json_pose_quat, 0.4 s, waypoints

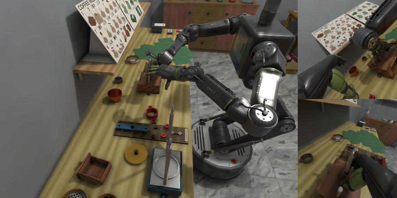R 582 -6 106, 41 3 -91, 3 -100 -1, 19, tips 15 23 124, 15 68 125, 7 45 62, -10 42 56, -22 42 51. L 513 214 219, 44 -24 -87, -77 41 -50, 96, tips 15 12 123, 21 -106 124, 4 -106 125, -13 -107 122, -28 -104 102. Base. Camera 455 977 760, 11 -74 -66, -99 -14 0
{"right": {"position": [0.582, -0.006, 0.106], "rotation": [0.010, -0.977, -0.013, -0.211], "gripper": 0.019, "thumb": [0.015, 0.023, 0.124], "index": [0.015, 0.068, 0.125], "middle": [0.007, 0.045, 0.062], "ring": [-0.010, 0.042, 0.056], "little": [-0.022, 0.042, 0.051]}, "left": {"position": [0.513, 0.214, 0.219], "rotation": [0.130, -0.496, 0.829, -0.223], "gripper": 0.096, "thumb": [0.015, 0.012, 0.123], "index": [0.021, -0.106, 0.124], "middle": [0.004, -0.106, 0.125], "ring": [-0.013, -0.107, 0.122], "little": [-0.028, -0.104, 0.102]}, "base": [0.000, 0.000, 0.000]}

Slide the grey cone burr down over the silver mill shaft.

{"right": {"position": [0.581, -0.006, 0.098], "gripper": 0.017, "thumb": [0.015, 0.022, 0.124], "index": [0.015, 0.069, 0.125], "middle": [0.007, 0.044, 0.063], "ring": [-0.011, 0.043, 0.056], "little": [-0.021, 0.041, 0.052]}}
